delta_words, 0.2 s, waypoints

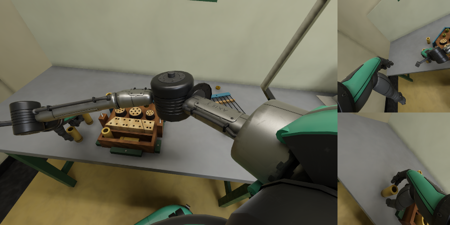R -344 440 291, -1 100 0, -23 0 97, 48, tips 15 16 124, 24 79 126, 6 78 125, -10 40 62, -21 39 56. L -464 108 90, 0 100 0, 32 0 -95, 96, tips 15 12 123, 21 -106 124, 4 -106 125, -13 -107 122, -28 -104 102. Base. Head -28 43. Camera 505, 3 74 67, 100 -4 0

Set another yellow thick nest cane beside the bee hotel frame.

R right 0 open 3t500498500i500502500m500501500r500499504l501500502 L right 0 B500500500
